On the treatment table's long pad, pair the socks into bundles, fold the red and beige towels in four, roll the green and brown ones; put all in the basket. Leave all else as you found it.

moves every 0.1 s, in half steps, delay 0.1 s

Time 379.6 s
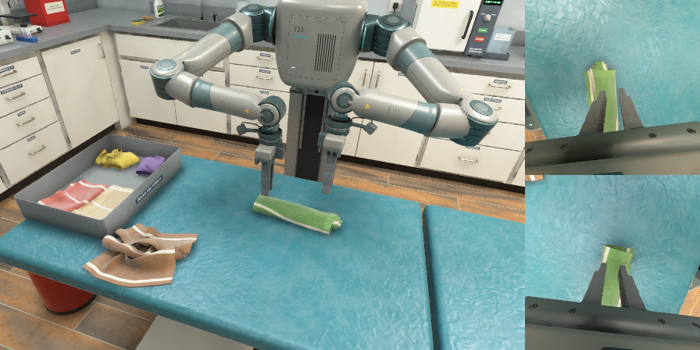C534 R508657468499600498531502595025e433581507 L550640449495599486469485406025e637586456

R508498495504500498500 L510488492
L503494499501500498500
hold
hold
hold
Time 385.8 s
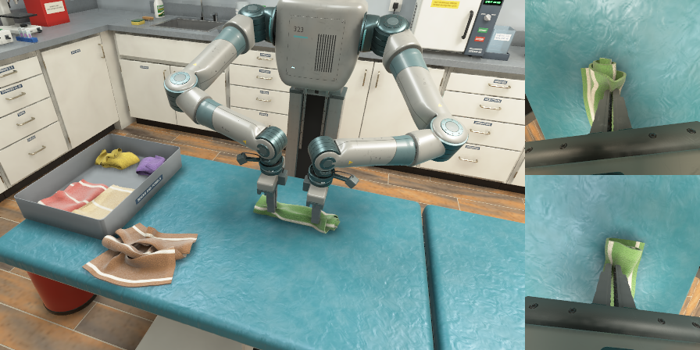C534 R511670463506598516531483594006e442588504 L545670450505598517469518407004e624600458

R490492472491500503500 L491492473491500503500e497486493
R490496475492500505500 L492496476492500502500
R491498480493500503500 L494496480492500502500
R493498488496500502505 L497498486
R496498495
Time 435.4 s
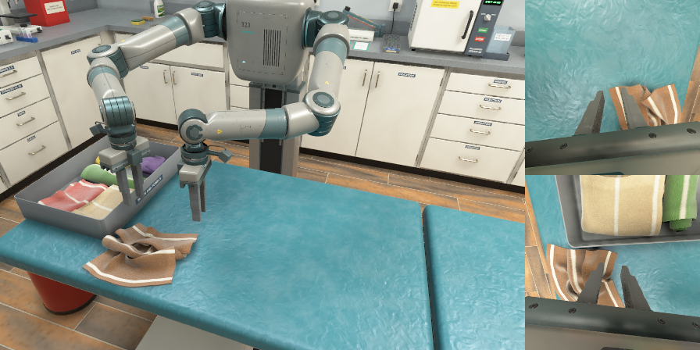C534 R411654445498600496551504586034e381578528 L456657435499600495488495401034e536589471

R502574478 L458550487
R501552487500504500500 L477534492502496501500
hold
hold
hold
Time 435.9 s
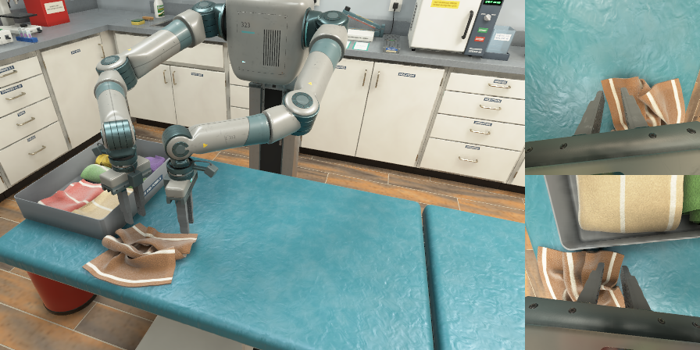C534 R411664442499600497554503584034e386583525 L450664434499600497490497401034e527591474

L502498501
hold
R502500501 L502500501
R503512502500502500500 L501512503500498500500
R503528502500506500500 L500528504500496500500
R503540502501508498500 L500540504503494499500e474512514
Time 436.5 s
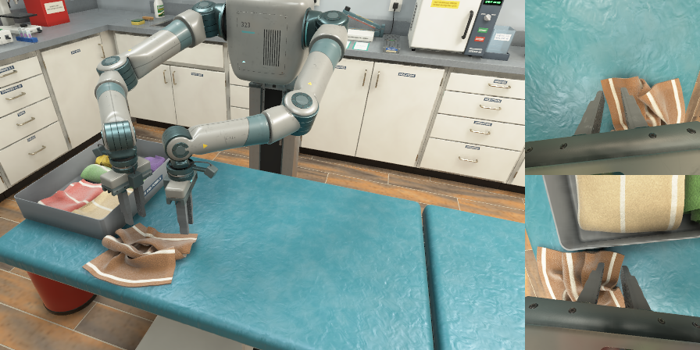C534 R411666442499600497555503584034e387584525 L450666434499600497491496400034e526591475

R503544502501508498500 L500544504e476512515
R501532503500506500500 L500532504
L500518504500498500500
R501504503
hold
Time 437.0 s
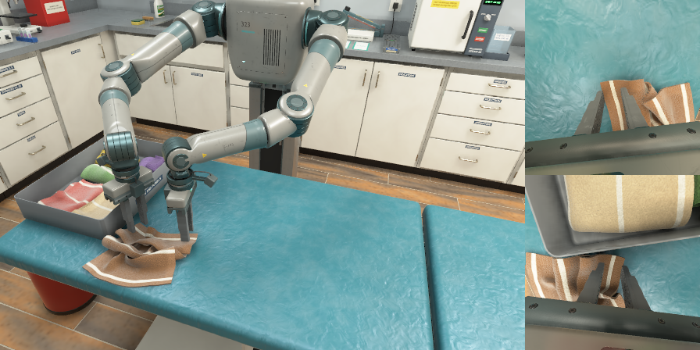C534 R411672442499600497558503582034e389588525 L449672434499600498494498400034e524593476

hold
hold
hold
L503496502
L505496503
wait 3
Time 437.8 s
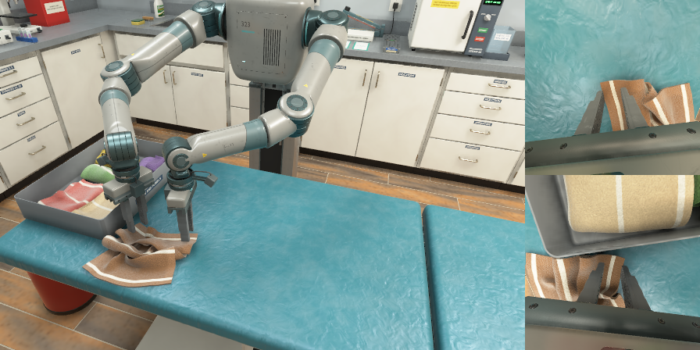C534 R411672442499600497558503582034e389588525 L449672434499600497494497400034e525593476

R502504501 L502504501
R502512501 L502512501
R502518501 L502518501
R502520501 L503520502
R503514502 L503514502
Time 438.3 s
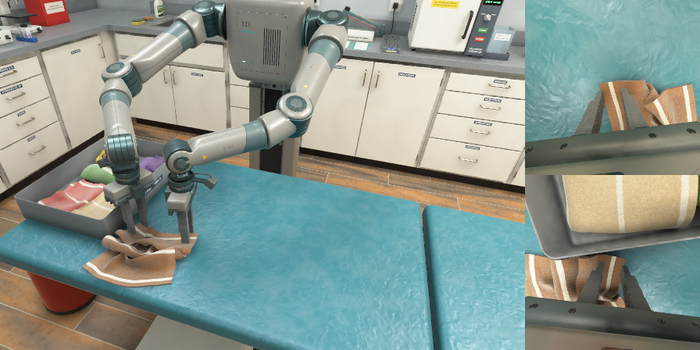C534 R411674442499600497558503582034e389588525 L449674434499600498494498400034e524594477

hold
hold
hold
hold
L503506502496500502500
L503506502491500503500
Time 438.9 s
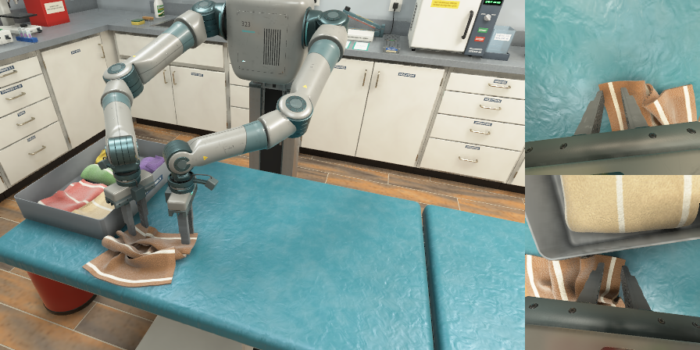C534 R411675442499600497558503582034e390589525 L449675434499600496494496400034e524595477

L502506504491500503500
L502506504493500503500
hold
hold
hold
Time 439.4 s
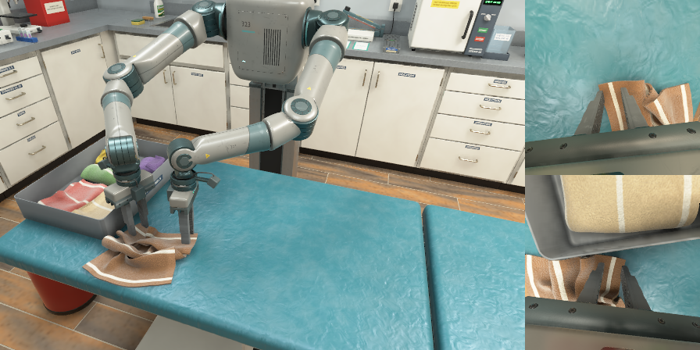C534 R411675442499600497558503582034e390589525 L449675434497600491494491401034e528596476

hold
R501504503500500500492 L502504504502500501492
hold
R501504503500500500492 L502504504503500499492
hold
R501502503500500500492 L502506504501500498492
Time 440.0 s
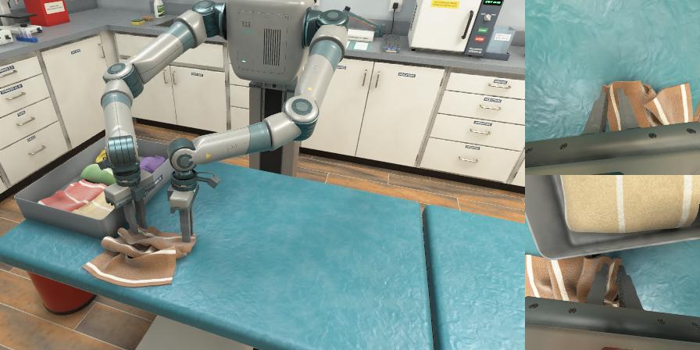C534 R411675442499600497558503582019e390589525 L449675434497600491494491401019e528596476

hold
R502504504500500500495 L502506504500500500495
hold
R502504501502500501496 L504506505502500501497
hold
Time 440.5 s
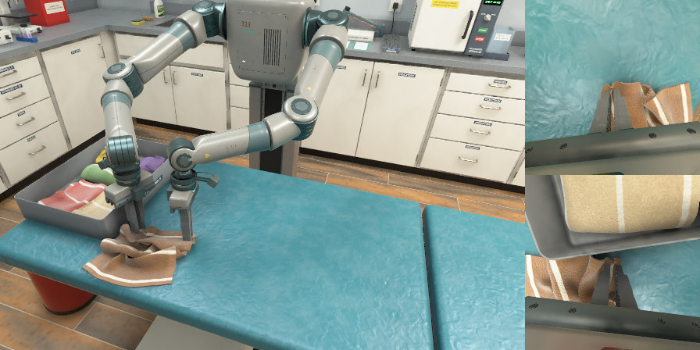C534 R411675442499600497558503582009e390589525 L449675434497600491494490401000e528596476

hold
hold
R502504504500500500497
hold
R501504503498500499497
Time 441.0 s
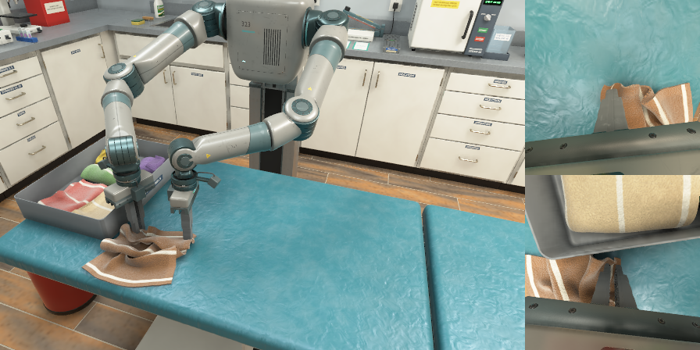C534 R411675442498600498558503581009e391589524 L449675434497600491494491401000e528596476

hold
R502504501500500500497
hold
hold
hold
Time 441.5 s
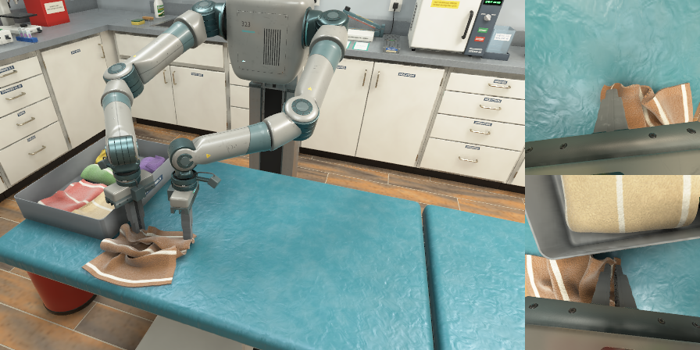C534 R411675442498600498558503581008e391589524 L449675434497600491494491401000e528596476

hold
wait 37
R503500507498496499500 L506504506504502498500
R504496512498492499500 L508504513507504497500
R509492520498488499497 L513502520508508495500
R511490526497486501500 L516502527509510497500
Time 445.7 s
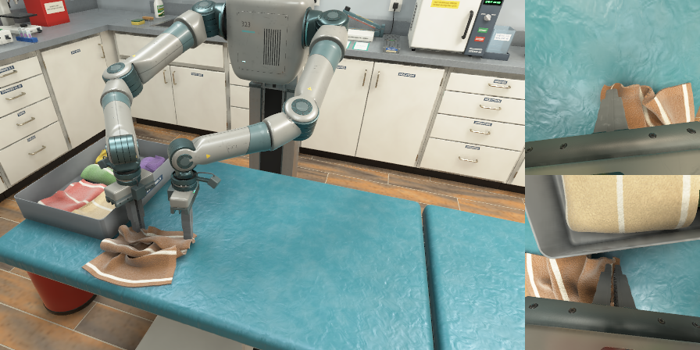C534 R412674443499600497555503583005e389589525 L450675435498600493492493401000e528596476

R511488531497484501500 L518504531507510497500
R513488535499484502500e475494517 L520504532507510497500
R514490538499484502497e475494517 L520504532507512497500
R515492539499486502500e476496518 L522504533507512497500
R516494541497486501500e474500521 L522504533507512497500
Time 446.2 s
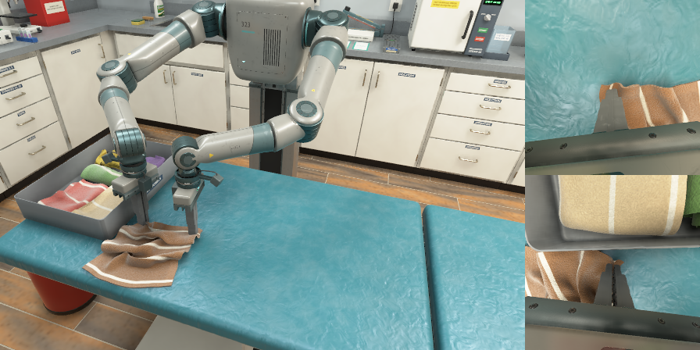C534 R414673449498600495547505588004e384588529 L453675439499600496485496401000e531597475

R517494544497486501500 L522504533506510499500
R516496541497486501500 L518504531506508499500
R513496535499488502500 L517504525506506499500
R509498523 L512504518504504498500
hold
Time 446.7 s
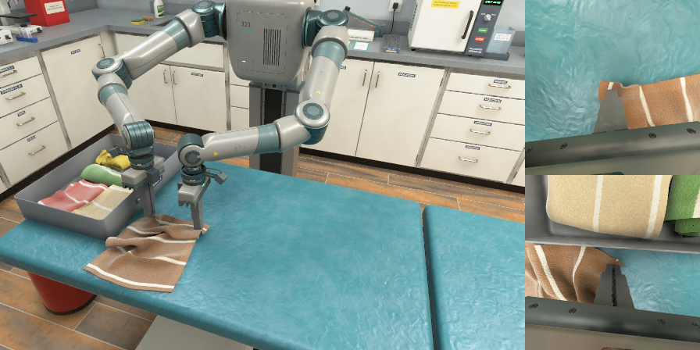C534 R417672457498600493539507592003e378588534 L456675445499600499479499402000e536598474

hold
R503498502
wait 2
L504496505500504500500
L507488507
L510486514500506500500
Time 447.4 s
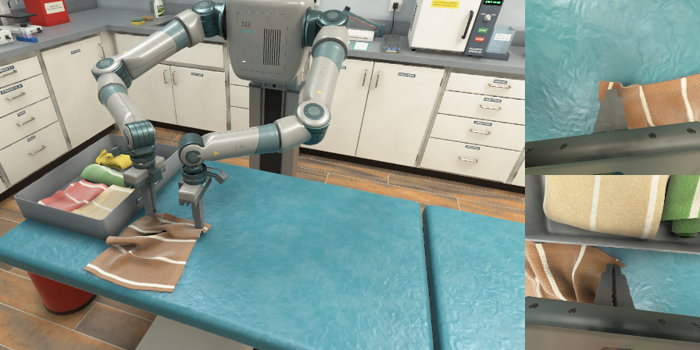C534 R417672457498600494538507592003e378588534 L456674445500600499478499402000e536598474

L515490521503506499500
L514502523503506499500
L511514519500506500500
L506514513500504500500
hold
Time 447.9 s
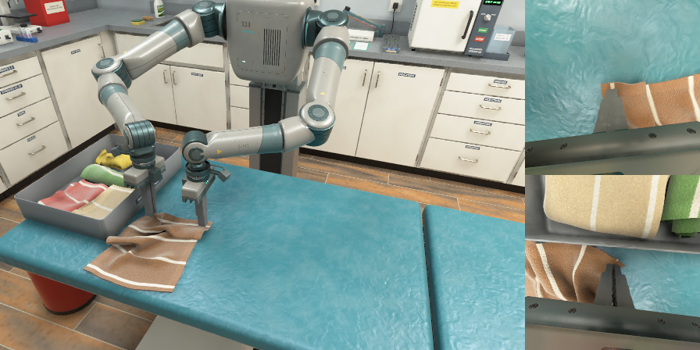C534 R417672457498600494538507592003e378588534 L459674448500600500474500403000e539599474

L502502504
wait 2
R506498509500498500500 L508500510
R511498517500496500500 L513500520e514500497
R516498530 L523500531
R521498537499494502500 L529500540500502500500
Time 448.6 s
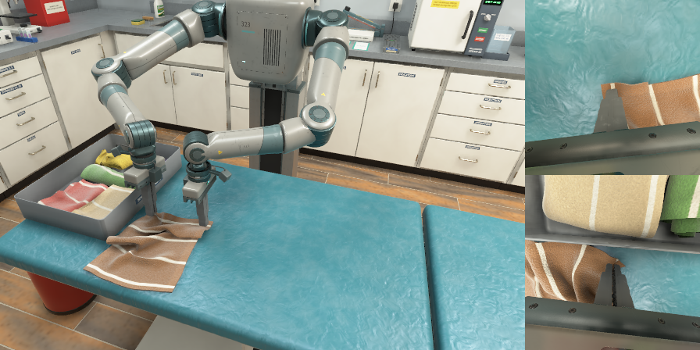C534 R418672458498600494537507593003e377588535 L459675450500600500474500404000e542600474

R526498545 L533500545
R526498548500494500500 L534500546
R527498551 L534500546
R528498552500496500500 L534500546
R532498554500496500500 L536502544
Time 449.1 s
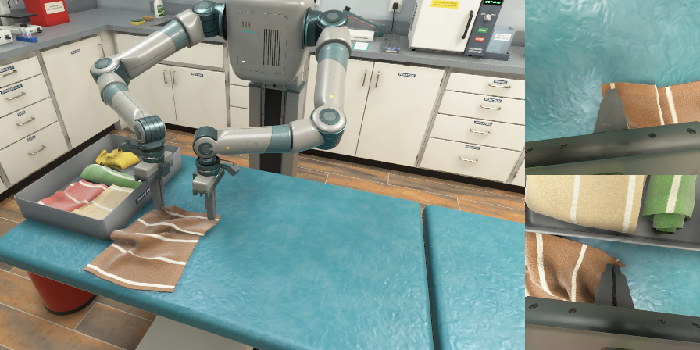C534 R422672467498600493535507594003e374589539 L465675458500600499473499404000e550602473

R532498554500494500500e490502512 L535500542501502498500
R528498549 L532500535
R523498541 L525500528
R516498527 L517502518
hold
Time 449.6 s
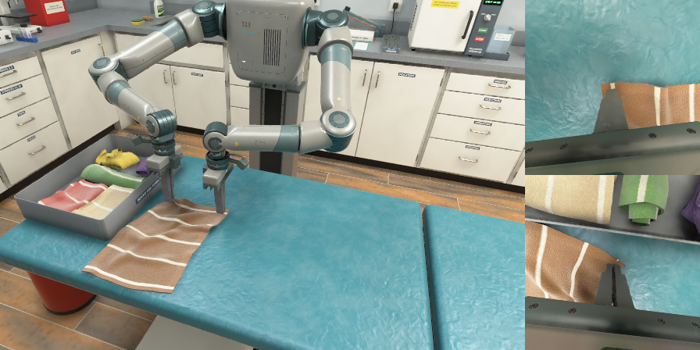C534 R427672475498600493532507594003e372590541 L471675465500600499472499404000e555603474

hold
L502500504
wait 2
L500490500499502502500
L499480497496504502500
L499480497
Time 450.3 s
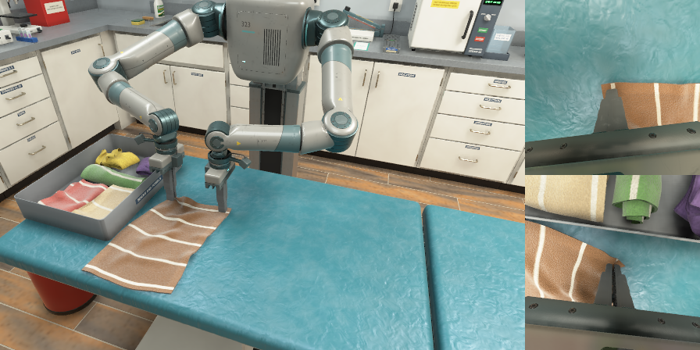C534 R428672477498600493532507594003e372590542 L472675466500600500472500404000e556604474

hold
hold
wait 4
L500498500
hold
hold
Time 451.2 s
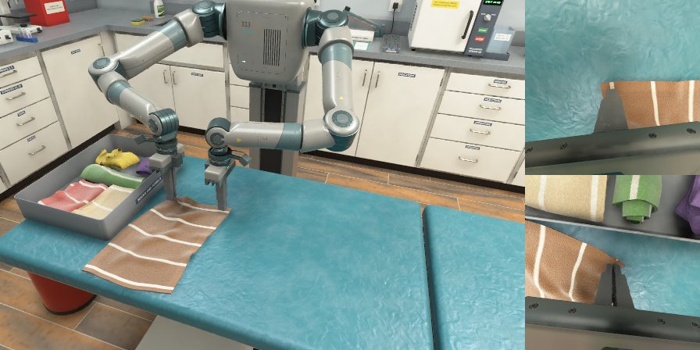C534 R428672477498600493532507594003e372590542 L471673465500600498470498405000e557603473

hold
L498500499500500500540
L498504496500500500540
L498508496500500500525
L499510497
L500512500
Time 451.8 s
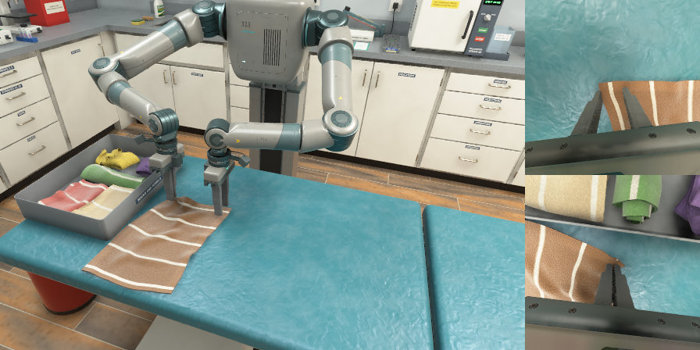C534 R428672477498600493532507594003e372590542 L471674465500600498470498405041e556603473

L502512501
hold
hold
hold
L502504501500500500492
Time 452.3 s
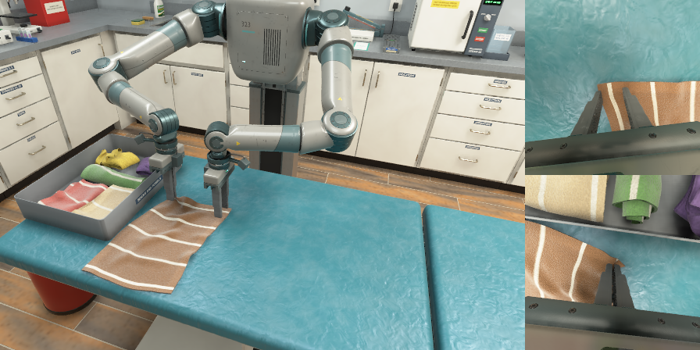C534 R428672477498600493532507594003e372590542 L471675464500600498470498405041e556604474

hold
hold
L502502504500500500492
hold
L502502504500500500492
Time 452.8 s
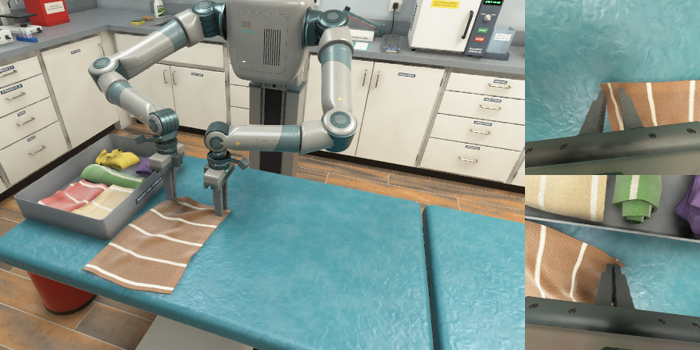C534 R428672477498600493532507594003e372590542 L471675464500600498470498405025e556604474

hold
L503504502500500500493
hold
L503504502500500500496
hold
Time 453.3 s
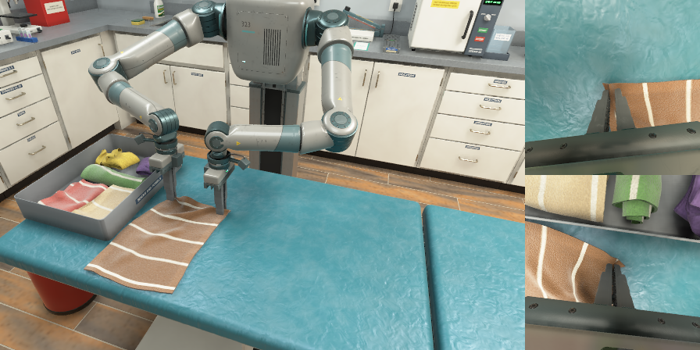C534 R428672477498600493532507594003e372590542 L471675464499600498470498405006e556604474

L503504502501500498497
hold
hold
L502504504500500500500
hold
hold
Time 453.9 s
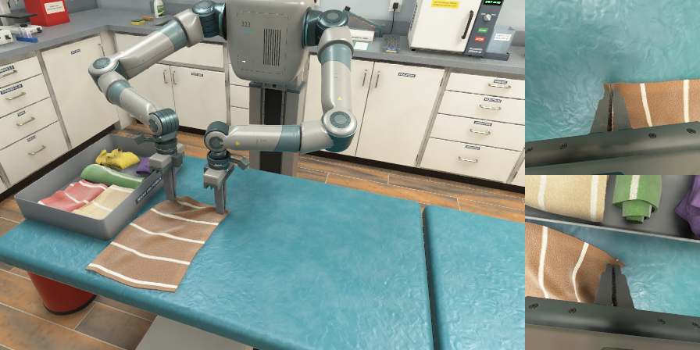C534 R428672477498600493532507594003e372590542 L471675464500600498470498405004e556604474

hold
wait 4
R504484505 L509486504499500502500
R507466512497498501500 L517468506494502501500
R511440517496498502500 L527440510491502503500
R516422523493498503500 L532418513488502504500
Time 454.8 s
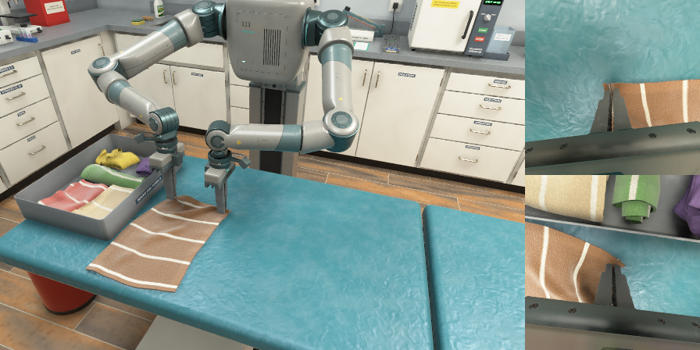C534 R429671478498600493532507594003e371589542 L472674465499600497470497405004e557603473

R520410525493500503500 L538404515486502503500
R524404525492500502500 L537400517486502503500
R524402525491500503500 L539398518488502504500e536450481
R526400526491500503500 L537398517488500504500
R528400527490500505500e497450486 L537398519489500502500
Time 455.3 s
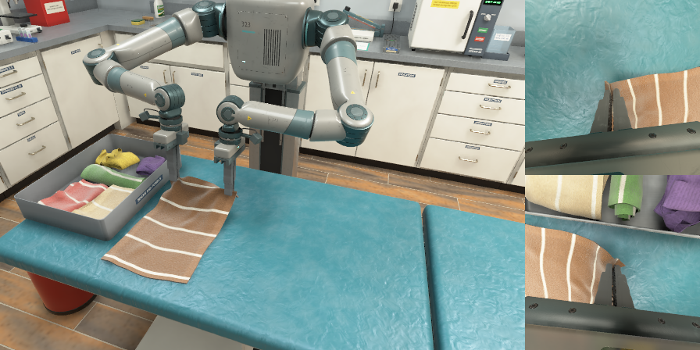C534 R433652482496599487532514594003e368581542 L479654467495599487469486406004e567594469

R529398528490500505500e498446484 L536398521489500502500
R530398527488500504500 L535398523489500502500e523424479
R531398530489500502500 L534400525489500502500e524412477
R529398528491500503500 L534400525489500502500e522392476
R528398530493500503500 L532400528e519396481
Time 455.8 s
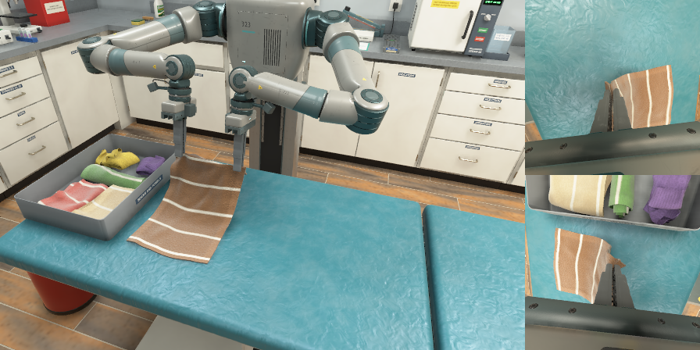C534 R438632487493598479531522592003e368570539 L486634471493598479469478407004e572579465

R528398530 L532398528e519400486
R528398530 L529396528e517392489
R528398530e514428478 L528396530e516396494
R527398532e515404484 L527398532e517392496
R527396532e511398490 L528398535e518388502
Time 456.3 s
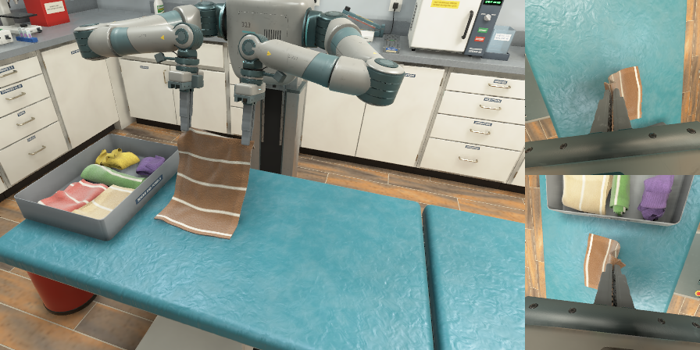C534 R444612493492597477531524592003e370556535 L491614477492597477469476408004e576558463

R527398536 L528400537e517396506
R527402539503498499500e515410495 L526402541501500498500e513412509
R527402543506498499500e514400504 L527402543506500499500e512426510
R525406550511500498500e513402509 L526404548509500497500e514412516
R526410555515500495500 L527410553515500495500e516410520
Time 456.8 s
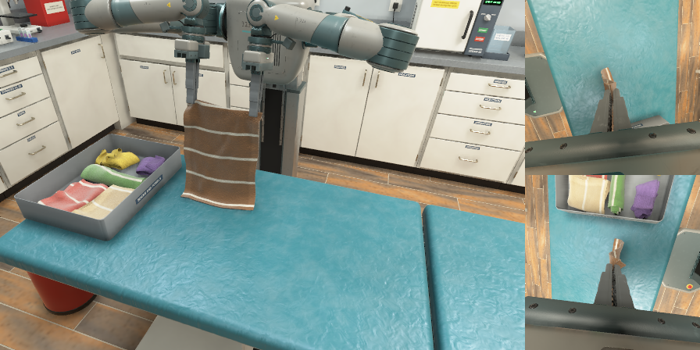C534 R449592500493597479531523592003e373536534 L497595484493597479469477408004e578539465

R525430557518500495500 L523430556518500495500
R520450554519500493500 L520452554519500493500
R512474536515500495500 L514474538
R506488520 L507488522509500497500
hold
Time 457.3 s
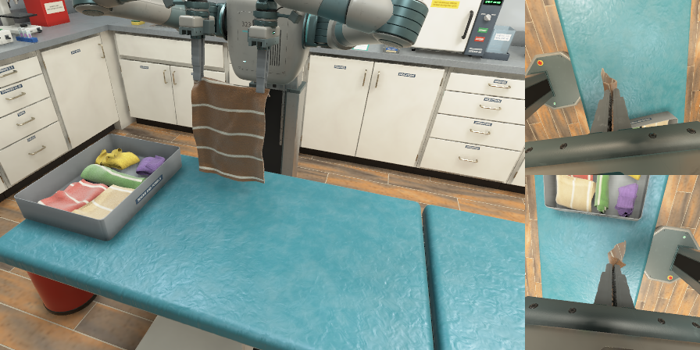C534 R453581509496599489531512594003e375528535 L501584493496599489468488406004e580529467

L501498506
hold
L501498503
R501498503
hold
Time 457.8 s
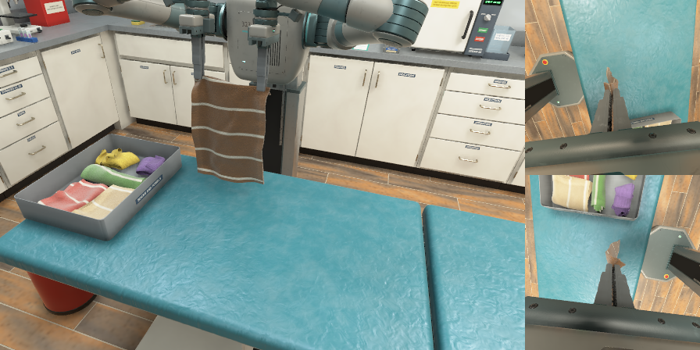C534 R453581510496599490531511594003e375528535 L501583494496599490468490406004e580529467

hold
R498500503
hold
hold
R501498503
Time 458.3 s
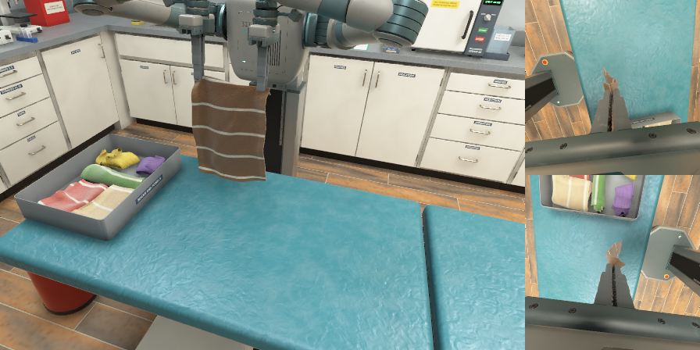C534 R453581510496599490531511594003e375528535 L501583493496599490468490406004e580529467

hold
hold
hold
hold
hold
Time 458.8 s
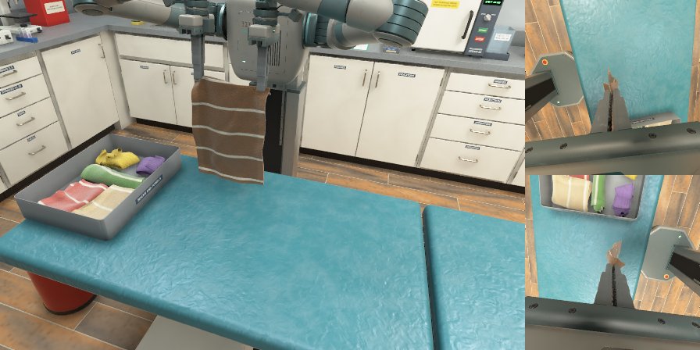C534 R453581510496599490531511594003e375528535 L501583493496599490468489406004e580529467

hold
hold
hold
hold
hold
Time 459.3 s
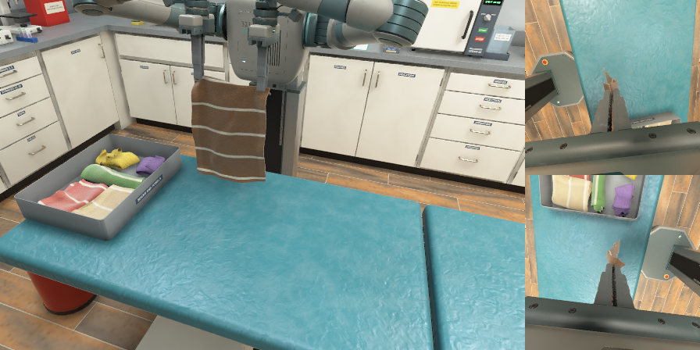C534 R453581510496599490531511594003e375528535 L501583493496599490468489406004e580529467

hold
hold
hold
hold
hold
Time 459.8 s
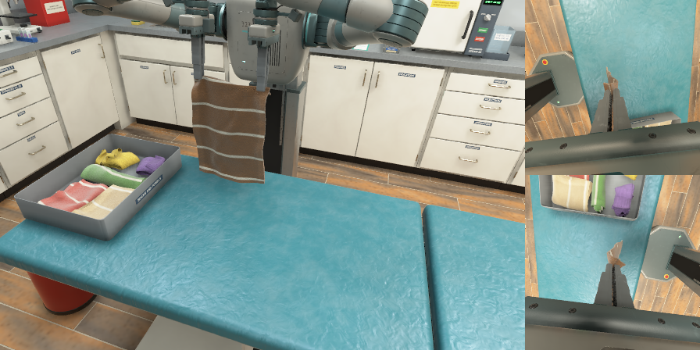C534 R453581510496599490531511594003e375528535 L501583493496599490468489406004e580529467

hold
hold
hold
hold
hold
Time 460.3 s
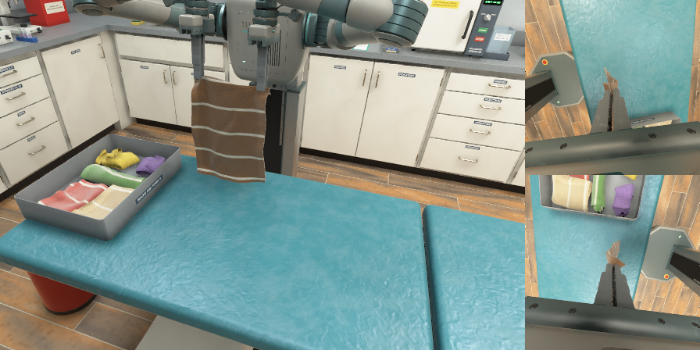C534 R453581510496599490531511594003e375528535 L501583493496599490468489406004e580529467

hold
hold
hold
hold
hold
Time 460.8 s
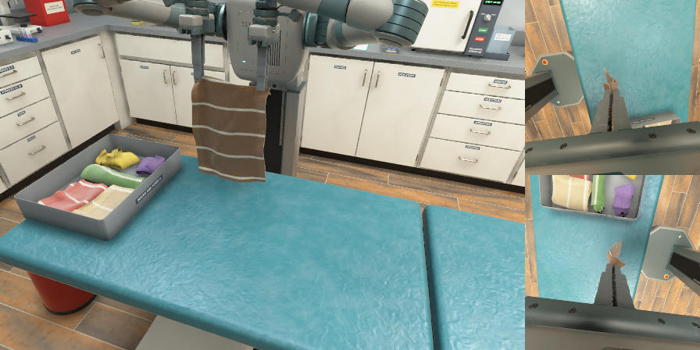C534 R453581510496599490531511594003e375528535 L501583493496599490468489406004e580529467

hold
hold
hold
hold
hold
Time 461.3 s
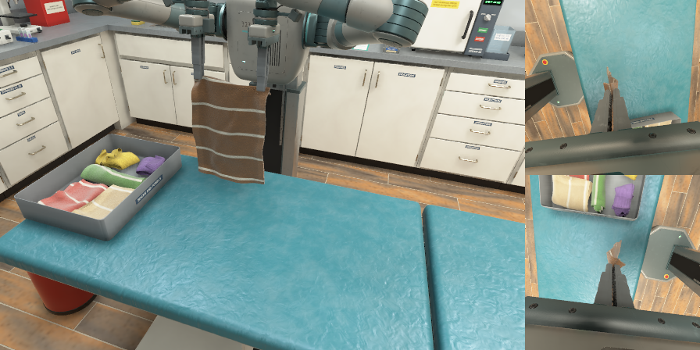C534 R453581510496599490531511594003e375528535 L501583493496599490468489406004e580529467

hold
hold
hold
hold
hold
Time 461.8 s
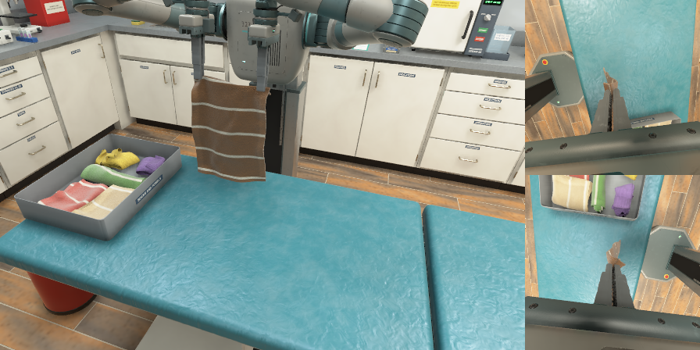C534 R453581510496599490531511594003e375528535 L501583493496599490468489406004e580529467

R501516503501500498500 L501514506501500498500
R498534499503500499500 L501530506
R491550477500500500500 L495546485500500500500
R484556451494500501500 L487554458494500501500
R479560434491500503500 L480558435491500503500
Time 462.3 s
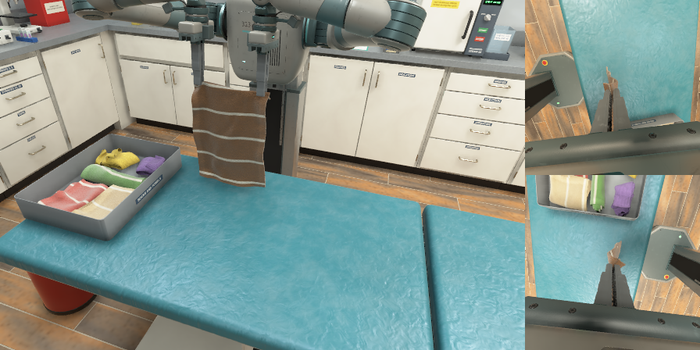C534 R452587507497599490532510594003e374533534 L500589491497599490468489406004e580534466

R477562428488500504500 L477562428488500504500
R477564428485500505500 L476562427488500504500
R476564430485500505500 L477564428487500506500
R476566430485500505500 L478566431487500506500
R476568430488500504500 L478568431485500505500
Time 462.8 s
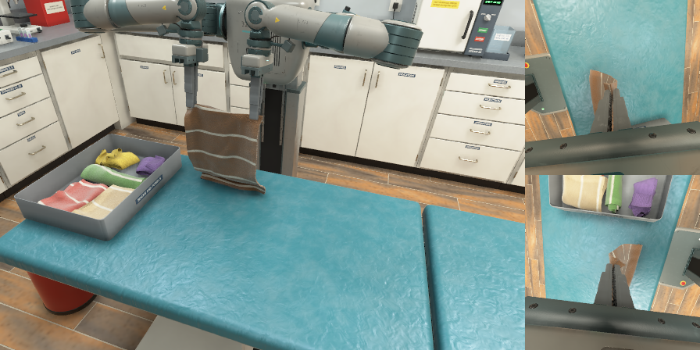C534 R448599494494598483531518593003e373541533 L496601478494598483469483407004e580542464

R478570431488500504500 L478570431486500503500
R478570431488500504500 L478570431486500503500e500544496
R478570431486500503500 L478570431488500504500
R478570431488500504500e500544496 L478568431488500504500
R478568431488500504500e503540495 L478568431488500504500e497530498
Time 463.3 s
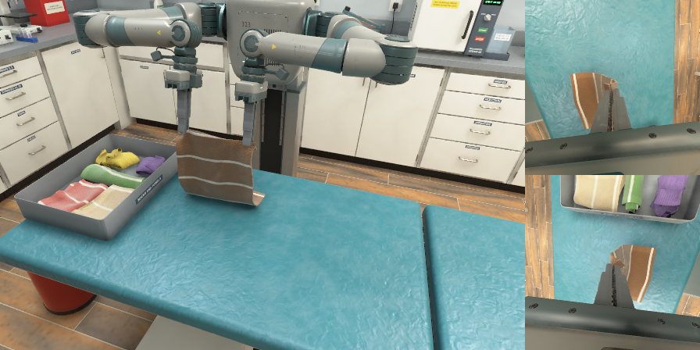C534 R443615478492597475531526591003e373553532 L491617463492597475469474408004e579553463

R478568431488500504500e503526495 L476570430490500505500e491548499
R476568430489500502500e507544493 L476568427490500505500e497538501
R476564427489498502500 L477564425491500503500e488554500
R475558424491498503500 L476556423491500503500e484542499
R475550422491500503500 L475550422491500503500
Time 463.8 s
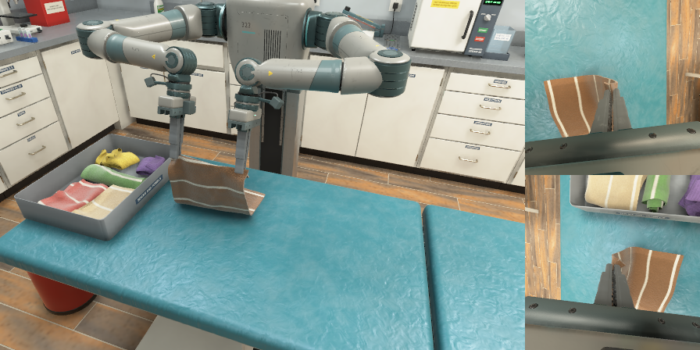C534 R438627465490595470530532590003e374559531 L486629450490595470470469410004e578559463

R473542416492500502500 L473542416491500503500
R473536416492500502500 L472536415492500502500
R475528422 L475528422492500502500
R479520436493500503500 L480520435
R487510458 L487510458
